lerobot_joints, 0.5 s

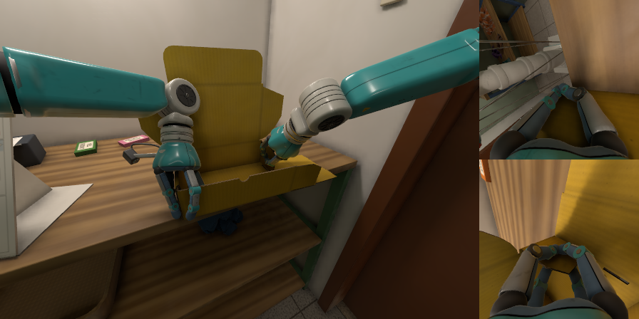R joints 67 58 -87 110 -148 53 118, 540 -220 892, 64 11 -76, -69 51 -51, 3, tips 0 -7 121, 6 0 122, 0 10 123, -7 0 122. L joints 76 7 -74 47 99 -103 -91, 409 26 876, -53 10 -84, 72 58 -38, 35, tips 0 8 126, 2 0 126, 0 -40 123, -34 0 122. Torso joints 480. Base. Head -16 28. Camera 164 -25 1102, 85 -24 -47, -27 -96 0
{"right_j1.pos": 67.1, "right_j2.pos": 57.7, "right_j3.pos": -86.5, "right_j4.pos": 109.5, "right_j5.pos": -148.2, "right_j6.pos": 53.4, "right_j7.pos": 118.5, "right_grip.pos": 2, "right_thumb_x.pos": 0.0, "right_thumb_y.pos": -6.8, "right_thumb_z.pos": 121.5, "right_index_x.pos": 5.6, "right_index_y.pos": 0.0, "right_index_z.pos": 122.3, "right_middle_x.pos": 0.0, "right_middle_y.pos": 9.7, "right_middle_z.pos": 122.7, "right_ring_x.pos": -7.1, "right_ring_y.pos": 0.0, "right_ring_z.pos": 122.5, "left_j1.pos": 75.7, "left_j2.pos": 6.5, "left_j3.pos": -74.3, "left_j4.pos": 46.9, "left_j5.pos": 98.9, "left_j6.pos": -102.9, "left_j7.pos": -91.1, "left_grip.pos": 28, "left_thumb_x.pos": 0.0, "left_thumb_y.pos": 8.0, "left_thumb_z.pos": 125.5, "left_index_x.pos": 1.6, "left_index_y.pos": 0.0, "left_index_z.pos": 126.1, "left_middle_x.pos": 0.0, "left_middle_y.pos": -40.1, "left_middle_z.pos": 122.5, "left_ring_x.pos": -33.6, "left_ring_y.pos": 0.0, "left_ring_z.pos": 121.5, "t1.pos": 480.2, "forward.pos": 0.0, "left.pos": 0.0, "turn_left.pos": 0.0, "pan.pos": -15.8, "tilt.pos": 27.8}

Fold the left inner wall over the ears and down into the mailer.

{"right_j1.pos": 67.1, "right_j2.pos": 57.4, "right_j3.pos": -86.7, "right_j4.pos": 109.3, "right_j5.pos": -148.1, "right_j6.pos": 53.4, "right_j7.pos": 118.2, "right_grip.pos": 0, "right_thumb_x.pos": 0.0, "right_thumb_y.pos": 13.4, "right_thumb_z.pos": 107.3, "right_index_x.pos": -23.4, "right_index_y.pos": -1.0, "right_index_z.pos": 97.3, "right_middle_x.pos": 0.0, "right_middle_y.pos": -19.3, "right_middle_z.pos": 100.7, "right_ring_x.pos": 25.9, "right_ring_y.pos": -1.0, "right_ring_z.pos": 93.5, "left_j1.pos": 75.2, "left_j2.pos": 6.2, "left_j3.pos": -73.6, "left_j4.pos": 45.4, "left_j5.pos": 99.9, "left_j6.pos": -103.6, "left_j7.pos": -93.3, "left_grip.pos": 16, "left_thumb_x.pos": 0.0, "left_thumb_y.pos": -3.0, "left_thumb_z.pos": 121.5, "left_index_x.pos": -5.2, "left_index_y.pos": 0.0, "left_index_z.pos": 122.5, "left_middle_x.pos": 0.0, "left_middle_y.pos": -40.9, "left_middle_z.pos": 123.3, "left_ring_x.pos": -32.5, "left_ring_y.pos": 0.0, "left_ring_z.pos": 122.4, "t1.pos": 480.0, "forward.pos": -0.1, "left.pos": 0.0, "turn_left.pos": 0.0, "pan.pos": -15.8, "tilt.pos": 27.8}
